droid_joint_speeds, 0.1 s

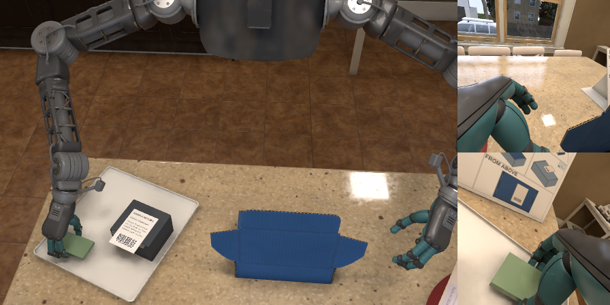R joints 44 72 -69 95 39 -43 62, 550 -468 28, 1 0 -100, 95 -31 1, 50, tips 14 8 124, 24 73 126, 6 73 125, -10 41 57. L joints 44 66 -45 90 100 -45 19, 608 328 212, 0 -64 -77, -100 1 0, 63, tips 15 -8 124, 24 -85 125, 7 -86 125, -10 -40 66. Torso joints 485. Base. Camera 1222 31 1150, -67 -7 -74, -8 100 -2

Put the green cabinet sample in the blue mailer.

[0.20, 0.23, 0.18, 0.30, 0.41, -0.31, -0.29, 0.63, 0.000, 0.000, 0.000, 0.000, 0.000, 0.000, 0.000, 0.000, 0.000, 0.000, 0.000, 0.000, -0.01, 0.01, 0.00, 0.00, 0.01, 0.00, -0.01, 0.35, 0.000, 0.000, 0.000, 0.000, 0.000, 0.000, 0.000, 0.000, 0.000, 0.000, 0.000, 0.000, 0.000, 0.000, 0.000, 0.00]
